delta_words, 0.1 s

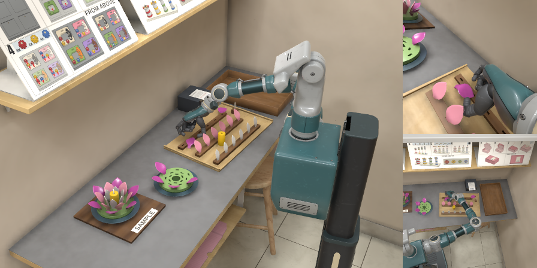R -43 1088 1591, -7 97 -25, -99 -5 11, 29, tips 16 16 107, 16 77 107, 6 44 74, -10 40 66, -21 39 59. Base. Camera 1125, 0 56 83, 100 0 0

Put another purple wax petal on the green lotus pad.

R left 1 down 13 near 3 tipaway 0 close 1t500500500i500500500m500500500r500501499l500501500 B500500500
